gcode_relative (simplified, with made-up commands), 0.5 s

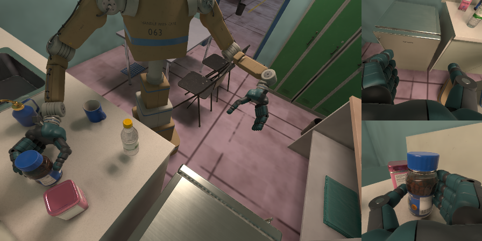R 540 -626 1023, 98 -18 -8, -18 -98 -1, 70, tips 0 -49 180, 43 47 184, 14 47 184, -14 47 183, -43 47 184. L 598 311 1045, 45 -68 -58, -79 -60 10, 145, tips 0 88 181, 43 -83 184, 14 -83 184, -14 -83 184, -43 -83 184. Camera 933 -344 1690, -51 37 -78, 40 90 16

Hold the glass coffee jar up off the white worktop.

T1 G91 G1 X-2.1 Y88.2 Z80.8 A-0.5 B-1.6 C12.9 S54.9
T2 G91 G1 X19.3 Y-59.3 Z54.4 A16.7 B-17.5 C-33.0 S108.2
T2 M100 (thumb) 0.0 -14.1 0.4
T2 M100 (index) 0.0 17.4 0.2
T2 M100 (middle) 0.0 17.4 0.2
T2 M100 (ring) 0.0 17.4 0.2
T2 M100 (little) 0.0 17.4 0.2
